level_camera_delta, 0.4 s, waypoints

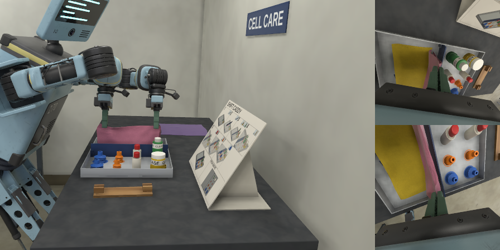R -324 330 1361, 3 96 -29, 11 -29 -95, 2. L -114 330 1387, 3 96 -28, 11 -28 -95, 2. Base. Camera 462, 1 22 97, 100 -5 0

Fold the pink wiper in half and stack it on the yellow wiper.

R497513524495500499501 L497513525494500499501 B500500500
